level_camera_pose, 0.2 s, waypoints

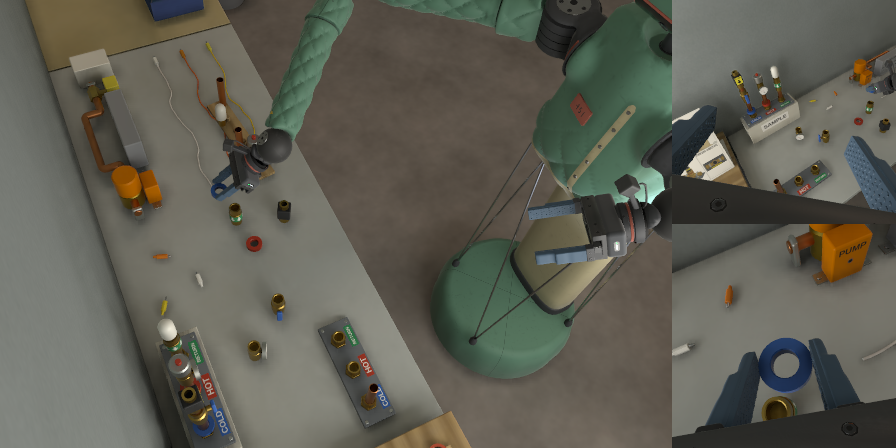R -220 1387 931, -70 69 -18, -24 0 97, 43. L 385 862 511, -92 38 2, 18 38 91, 110. Base. Camera 1523, 5 86 51, 100 -6 0
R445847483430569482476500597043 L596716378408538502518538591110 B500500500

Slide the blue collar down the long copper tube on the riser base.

R454846471431569478470500595033
